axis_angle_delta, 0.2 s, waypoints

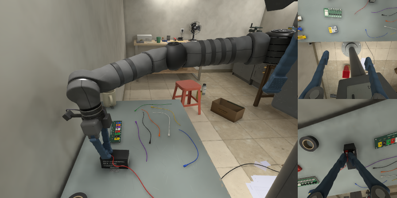R 668 -250 68, -13 4 -99, -34 -94 0, 6. L 338 27 359, 0 0 -100, -40 -91 0, 124. Camera 656 181 492, -27 -84 -46, -95 31 1

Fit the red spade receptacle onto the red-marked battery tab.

right position: 0.8 -0.3 -0.3; rotation: -0.23 -0.97 0.07 1.1; gripper: 0.5
left position: 0.1 0.0 0.0
